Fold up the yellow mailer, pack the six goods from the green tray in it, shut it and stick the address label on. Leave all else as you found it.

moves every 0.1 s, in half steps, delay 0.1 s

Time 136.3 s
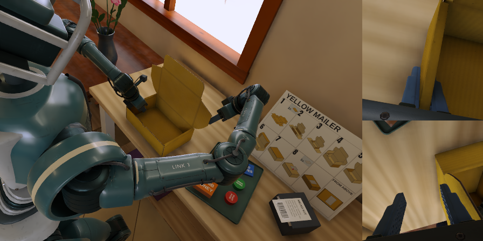C546 R562661407463588530426491434052e547615326 L490692441536588532567500426009e410626465

hold
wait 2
R500502500
hold
hold
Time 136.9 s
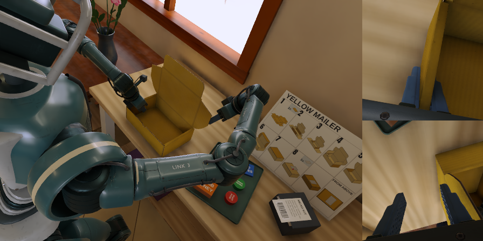C546 R562661407463588530426492433052e547615325 L490692441536588532567500426009e410626465

hold
R489502486504500499500
R473504471508500498500
R464504467513502501500
R459502474517500504500
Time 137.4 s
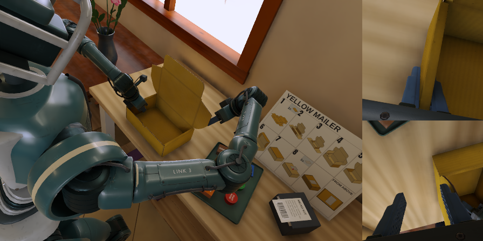C546 R559661404464588532426494433052e549616319 L490692441536588532567500426009e410626465

R453502484518500508500
R447504493517500511500
R444502507513500513500
R446498514509500512500
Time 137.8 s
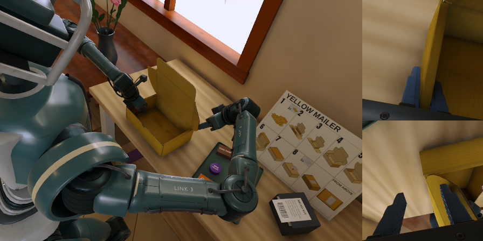C546 R550661400461581543425500434051e550620305 L490692441536588532566500425009e410626465

R449490520508500508500
R454484523509500502489
R464478533510498500500e501494512
R479476542512498499478e501492520
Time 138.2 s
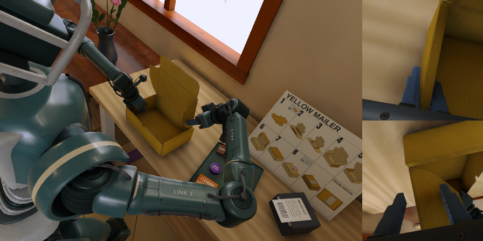C546 R540659403457576549425500434047e550622304 L490692441537588531566499425009e409626465

R491480541511500502500
R498486535505500505483
R500492527503500505500
R502496520501500504482
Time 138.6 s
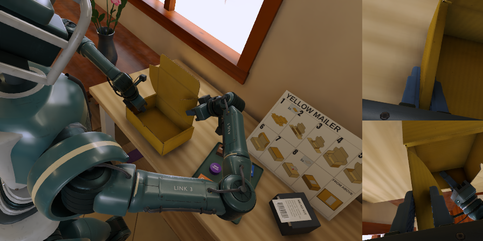C546 R537655410457573553425504433018e550621308 L490692441537588531567498425009e409626465

hold
hold
hold
hold
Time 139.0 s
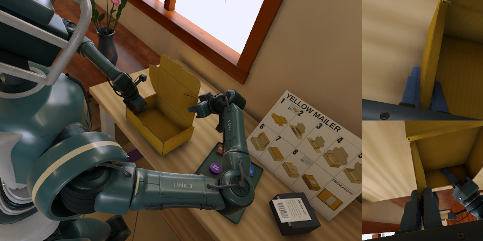C546 R538655412456572553426503433006e549621310 L490692441537587531567498425009e409626465

hold
R500500502502500500514 L500520500504498501508
R503498495502500500509 L500516500
R507498486500500500520 L500512500504500501515
R510496479 L500504500504500499513
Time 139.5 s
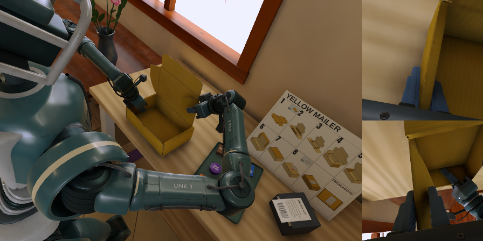C546 R538655411456572553426504433017e549621309 L490692441536588532567499426014e409626465

R507494478500502502524 L498490500504500499513
R505496478 L492452494502498500500
R508498473500500500510 L485414487498492498500
R520498454500498498500 L479406490484474502500
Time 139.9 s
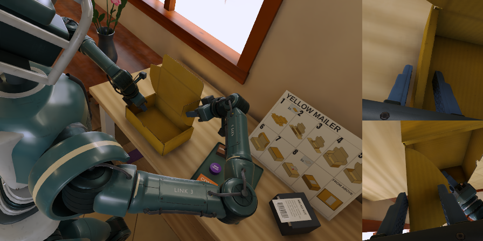C546 R539654407456572554425504434049e550621305 L489685440536588532568500426031e409624465

R528500434499494496500 L480420502468456505505
R506508429498476484500 L480440521458446505500
R475512434497454468492 L476454540456442506500
R451514446495442460500 L475464555456442506500
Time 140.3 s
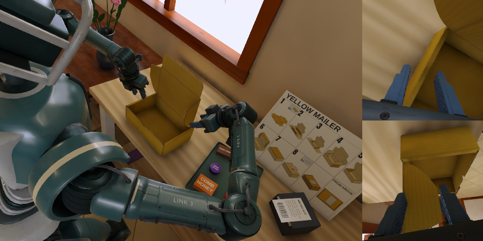C546 R541654394456576548434509425049e549620296 L484670442525595521587487452036e406617466

R444514453495442458487 L477470561456442506505
R442516460497442458500 L477476563456442506500
R440518469497442458493e503482514 L481478562458444505500
R438522489495442460500e505484540 L496482562458444505500
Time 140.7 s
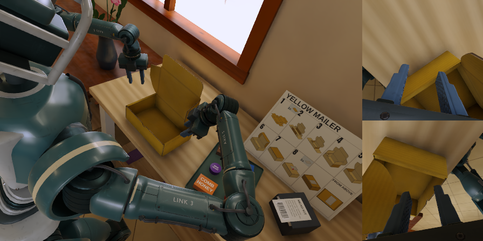C546 R529657385466589529475521405030e549618294 L479663454517599498599483498041e397616467

R441526511495442460492e505484567 L514486562458444505506
R448530532497442458500e500492590 L534494558459444507500
R457532547497444458493e493492604 L548498551459444507500
R462534552497444460500 L558500548458444505500
